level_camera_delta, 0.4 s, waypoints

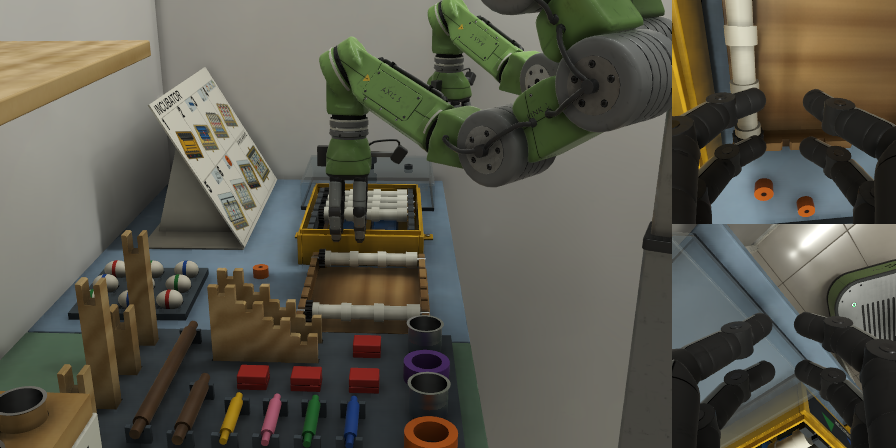R 227 401 1586, 0 100 0, 75 0 -66, 14, tips 18 -15 147, 18 15 147, -18 15 146, -18 -15 146. L 14 432 1149, -1 100 -9, -8 -9 -99, 24, tips 19 20 147, 18 -20 147, -18 -20 147, -18 20 147. Base. Camera 1363, -1 34 94, 100 2 0

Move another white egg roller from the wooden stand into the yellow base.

R500500500500500500501t500500500i500501500m500500500r500500500 L495522343470500502501t500500500i500500500m500500500r500500500 B500500500
